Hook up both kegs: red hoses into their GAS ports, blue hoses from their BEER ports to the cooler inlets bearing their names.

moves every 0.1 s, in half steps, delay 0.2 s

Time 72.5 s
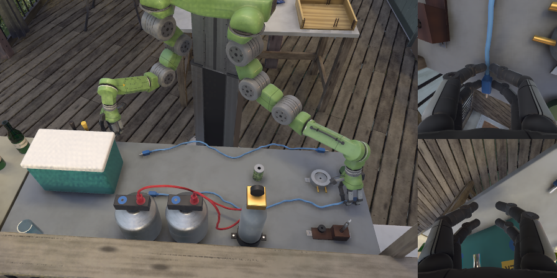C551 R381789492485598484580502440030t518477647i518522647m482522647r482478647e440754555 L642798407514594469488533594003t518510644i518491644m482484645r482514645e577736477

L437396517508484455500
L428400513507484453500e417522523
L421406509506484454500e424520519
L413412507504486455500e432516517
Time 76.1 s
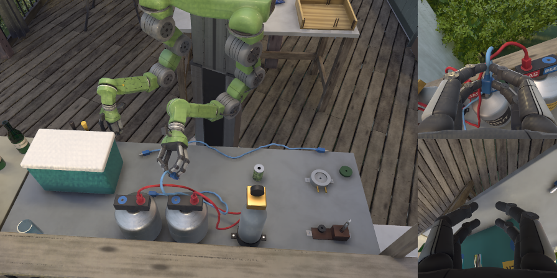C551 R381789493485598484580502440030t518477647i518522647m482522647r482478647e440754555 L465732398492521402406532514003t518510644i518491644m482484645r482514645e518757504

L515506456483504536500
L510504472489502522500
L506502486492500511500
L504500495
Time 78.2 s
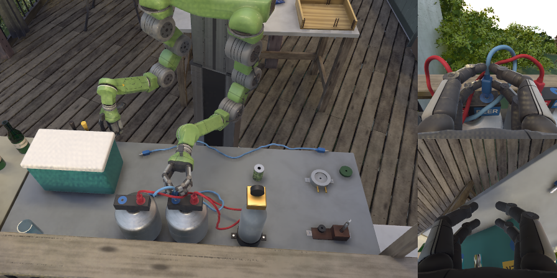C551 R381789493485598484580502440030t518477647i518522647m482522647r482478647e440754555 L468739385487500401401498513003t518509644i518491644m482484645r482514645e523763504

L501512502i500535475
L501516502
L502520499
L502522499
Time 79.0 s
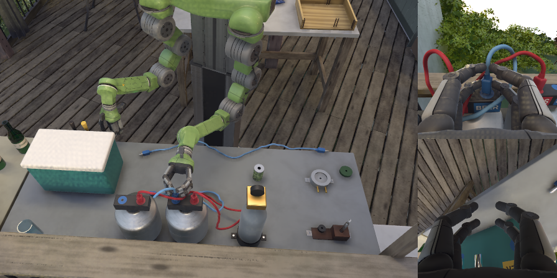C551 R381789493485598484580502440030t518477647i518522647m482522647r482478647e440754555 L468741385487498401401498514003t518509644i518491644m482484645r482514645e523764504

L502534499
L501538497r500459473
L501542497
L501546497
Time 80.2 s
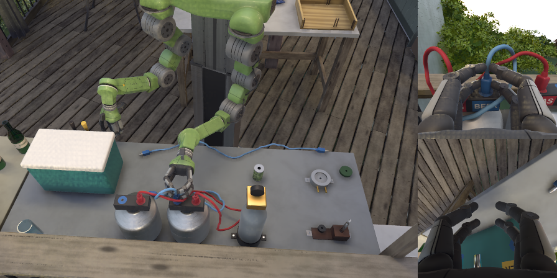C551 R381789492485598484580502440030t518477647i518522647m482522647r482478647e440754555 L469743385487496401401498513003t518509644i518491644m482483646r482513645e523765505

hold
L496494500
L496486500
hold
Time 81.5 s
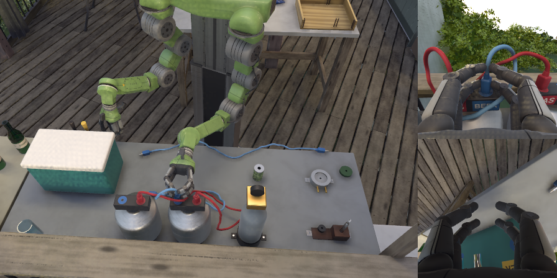C551 R381789493485598484580502440030t518477647i518522647m482522647r482478647e440754555 L469742385488498401401500512003t518509644i518491644m482483646r482512645e523765505

Lt500511503i500490502m500498500r500506501
Lt500514503i500486503m500494501r500511502
Lt500514503i500483503m500495500r500513502
L496498502t500506501i500491501r500509501
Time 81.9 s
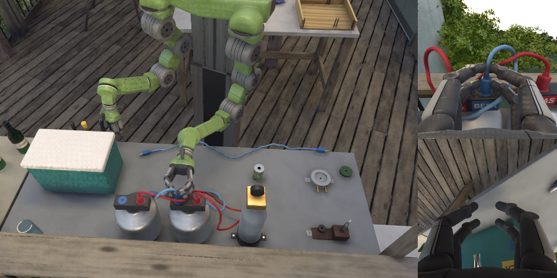C551 R381789493485598484580502440030t518477647i518522647m482522647r482478647e440754555 L469742385488498401401500512005t518512644i518490644m482481647r482513645e523765505

Li500497500r500503500
Lm500505499
R497500504501500502500 L497494504499502503500m500507499r500499500
R492498506502502504500 L498488510497502504500m500509498
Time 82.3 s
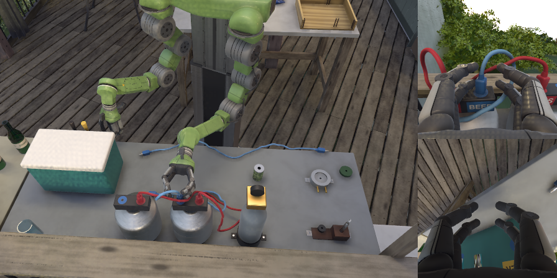C551 R381789493485598484580502440030t518477647i518522647m482522647r482478647e440754555 L469742385488497401401499512032t518524647i518476647m482471647r482524647e523765505

R480496517506506511500 L506482524500500500500m500511498
R463494528512508519500 L518476543501496493500m500512498
R444490545517512529500 L538470559506488481500m500513497
R427484556522516538500 L561466565510480468500m500507499
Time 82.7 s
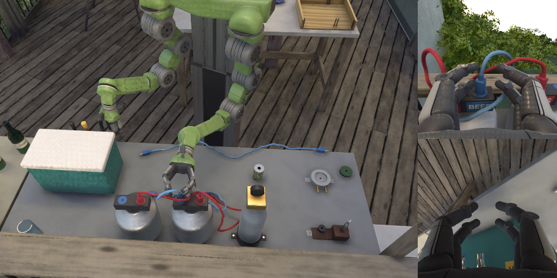C551 R378789494482597487578506438030t518477647i518522647m482522647r482478647e440754555 L470741386487497401401499513031t518524647i518477647m482470647r482523647e524765506

R421476561528518544500 L584462553516474458500m500499501
R420466559531516547500 L599462539522468450500m500496501
R425454555531514551500 L609462524527464448500m500496501
R430442552532512553500 L614460515530464449500
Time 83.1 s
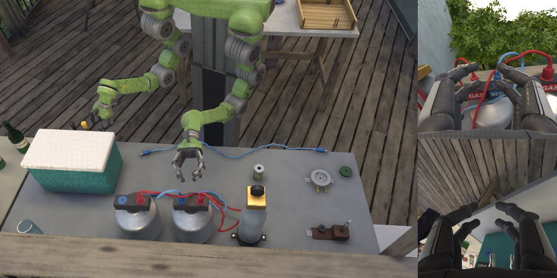C551 R363786505457590505567535434030t518477647i518522647m482522647r482478647e440755555 L482734399500505400402519501031t518524647i518477647m482481646r482523647e529763512

R438430546533510555500 L617460509531466452500
R445420537536506556500 L618462506532468458500m500499500
R457410522536502556500 L619466504533470465500
R470402507537496558500 L623466502535472468500
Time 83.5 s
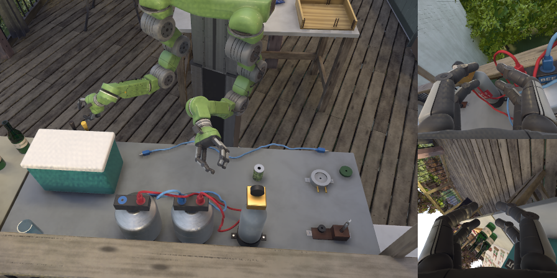C551 R347773517429565528541570441030t518477647i518522647m482522647r482477647e440756555 L506727402529520406417555487031t518524647i518477647m482478646r482523647e528758510

R483400489536492556500 L623468499535476473500
R495400473535488554500 L622470500533478476500
R507406458534484552500 L623472502533480481500
R519412445533482551500 L623476504535482484500
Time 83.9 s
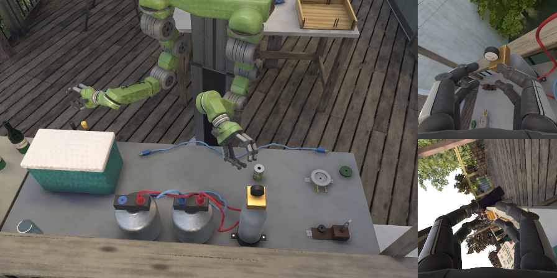C551 R339753519411524538509593463030t518477647i518522647m482522647r482477647e440758555 L532721402552532421436576489031t518524647i518477647m482477646r482523647e525753502

R529420435531478547500 L624478505533486490500
R538428426531476542500 L624482508532488492500
R547438421529474539500 L625488514531492495500
R552448419527474535500 L622496522533494499500
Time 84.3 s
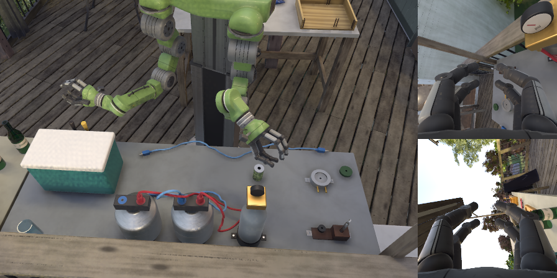C551 R342733508405483527478596485030t518477647i518522647m482522647r482477647e441760555 L558716403565543437446584501031t518524647i518477647m482477646r482523647e528747492

R559458418526474532500e505498506 L618506536532498501500e523484484
R565466417525472530500 L610516547531502504500
R569474417524472528500 L598528559531506507500
R573482419523472527500 L587538572531508507500
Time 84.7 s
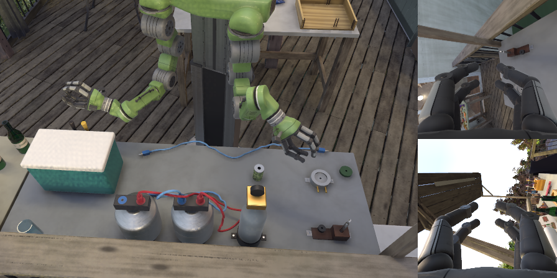C551 R353721489410456504456590498030t518477647i518522647m482522647r482477647e442761556 L584716408568555451447582519031t518524647i518477647m482477646r482523647e536741486

R577488422522472525500 L574548581530512509500
R579496423523470522500 L564554589531514511500
R583500425522470520500 L556560590531518511500
R586506431522472520500 L550564591529522512500
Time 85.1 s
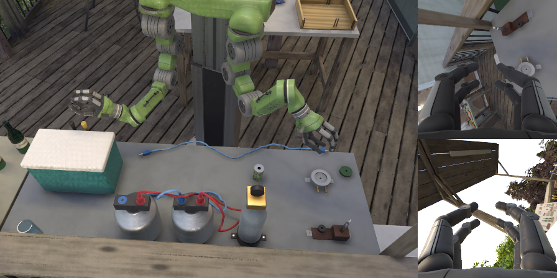C551 R369716471422441479440580502030t518477647i518522647m482522647r482477647e443761557 L603725422561569461444572540031t518524647i518477647m482477646r482523647e543740492

R590510435521472518500 L543568592528526515500
R592514439521472518500 L540570594529530517500
R590518444518472518500 L536574592529536517500
R589520449517472516500 L534576588527538517500
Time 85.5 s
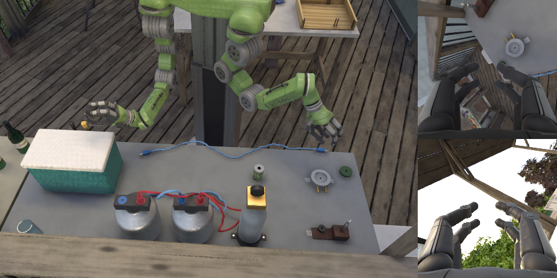C551 R387717455437437455429570501030t518477647i518522647m482522647r482477647e443762558 L613739441548582468447556564031t518524647i518477647m482477646r482523647e546741502

R577518458515476512500 L531582585527542517500
R562514468513482511500 L529584582524546517500
R539510480508488507500 L523590576523552518500
R520506490505492504500 L521596570520554517500
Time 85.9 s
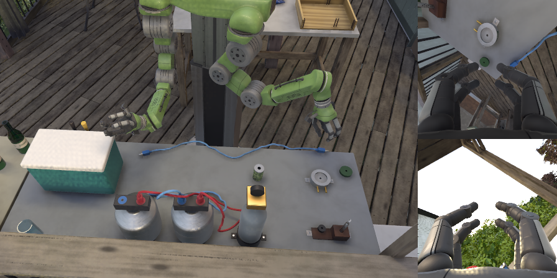C551 R406721443454437437422562495030t518477647i518523647m482523647r482477647e444762559 L620756460529592475463535586031t518524647i518477647m482477646r482523647e547742507

R508502498 L517598559517554516500
L512598545515552515500
L508586532511542512500
R498500501 L504570521508532507500
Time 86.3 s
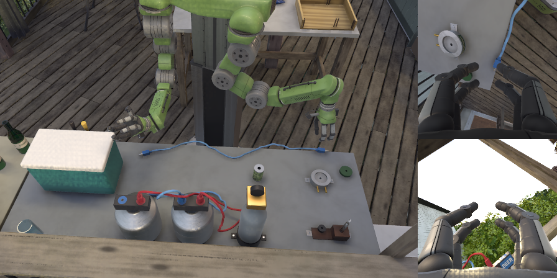C551 R412722440461438432420559493030t518477647i518523647m482523647r482477647e444763559 L624777475507598481496519598031t518524647i518477647m482477646r482523647e553746509

L501544511505520504500
L498522505503510501500
hold
L498500501
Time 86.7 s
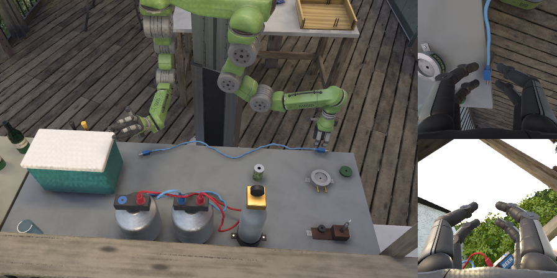C551 R412723440461438432420559493030t518477647i518523647m482523647r482477647e444763559 L625792480496599487520514597031t518524647i518477647m482477646r482523647e557750509

L500498500500500500500
hold
hold
hold
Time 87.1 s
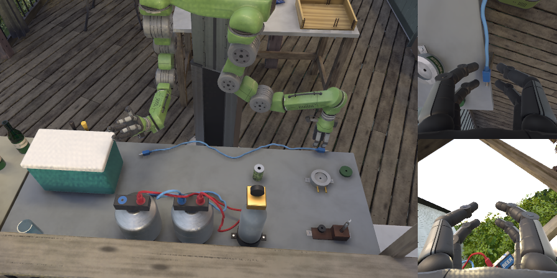C551 R412723440461438432420559493030t518477647i518523647m482523647r482477647e444763559 L625793480496599488522513597031t518524647i518477647m482477646r482523647e557751509

hold
hold
R495500503
hold
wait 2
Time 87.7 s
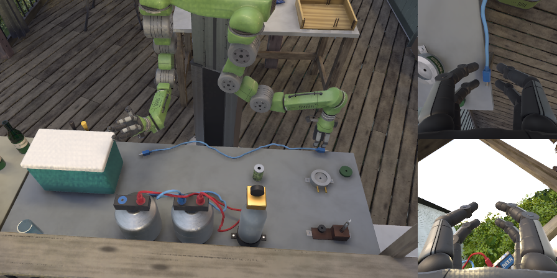C551 R412723440461438432420559493030t518477647i518523647m482523647r482477647e444763560 L625793480496599488522513597031t518524647i518477647m482477646r482523647e557751509

hold
R500500500503500501500
R502502495506500503500
R503506489512500505500
R505510484516500510500
R509514478521500514500
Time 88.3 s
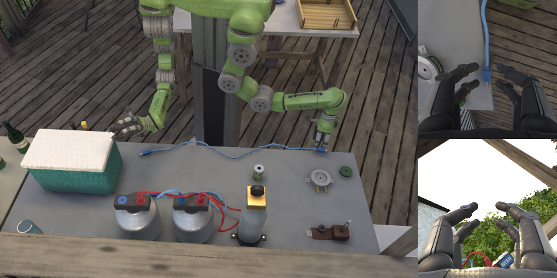C551 R412723439461439430419558494030t518477647i518523647m482523647r482477647e444763560 L625793480496599488522513597031t518524647i518477647m482477646r482523647e557751509

R513518473526500516500
R516524469531498520500e500502500
R517530468534496523500e501506502
R522536468539496527500e501502502
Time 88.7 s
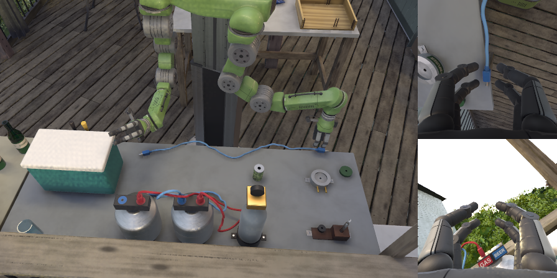C551 R415726434466447422414551503030t518477647i518523647m482523647r482477647e444762560 L625793480496599488522513597031t518524647i518477647m482477646r482523647e557751509

R525542469541494531500e501498502
R526548473543490534500e501500502
R529554478546488537500e501502502
R533560485547486539500e501500502
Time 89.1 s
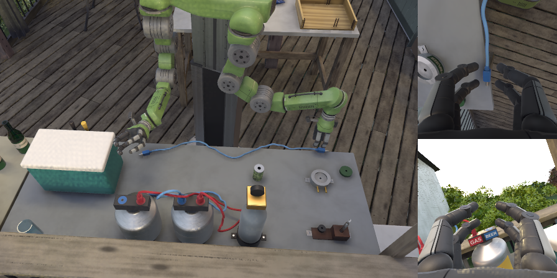C551 R420735426478465409405530511030t518477647i518522647m482523647r482477647e444762560 L626793480496599488522513597031t518524647i518477647m482477646r482523647e557751509

R537564492546480541500e500500500
R537568501546476546500e500500500
R535570511547474548500e500504500 Le500498500
R533574524545470549500
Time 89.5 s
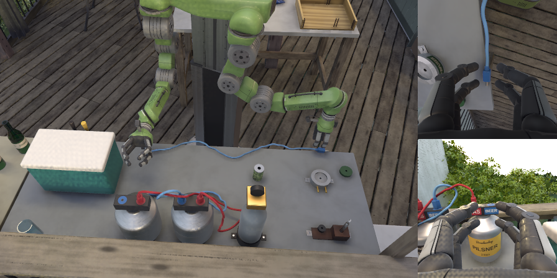C551 R427748422494494400400499506030t518477647i518522647m482522647r482477647e444762560 L626793480496599488522513597031t518524647i518477647m482477646r482523647e557751509

R529574534544466549500
R526572545544464549500
R521568554541460549500
R514566562540458547500
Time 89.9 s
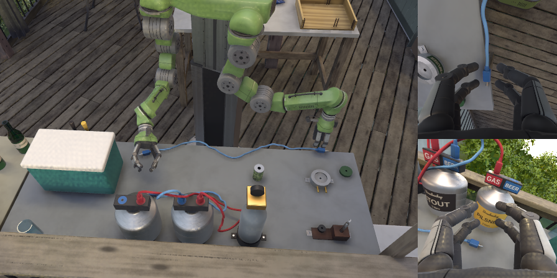C551 R435765426511527404409465479030t518477647i518522647m482522647r482477647e444763560 L626793480496599488521513597031t518524647i518477647m482477646r482523647e557751509

R506560569538456548500
R500554574536454547500
R494548575534454543500
R488542576532456540500
